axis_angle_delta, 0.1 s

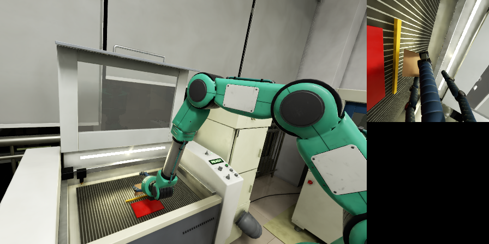R 917 123 81, 91 -1 -42, 24 83 50, 84. Camera 61 487 710, 79 -57 -23, -55 -82 13

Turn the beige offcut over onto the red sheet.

position: 0.0 0.1 -0.3; rotation: 0.77 0.53 -0.34 0.1; gripper: 8.1
